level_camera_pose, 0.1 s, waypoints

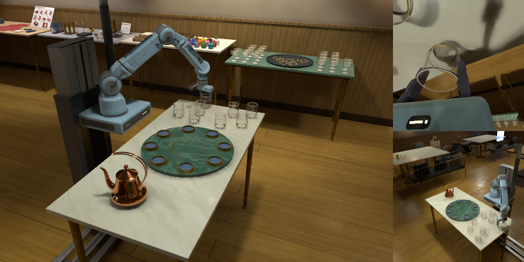R 38 760 1895, 0 100 1, -79 0 61, 62. Base. Camera 827, 0 47 88, 100 0 0
R510690724500600501421500561062 B500500500

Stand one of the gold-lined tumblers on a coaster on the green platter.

R510685724501600501421500561052
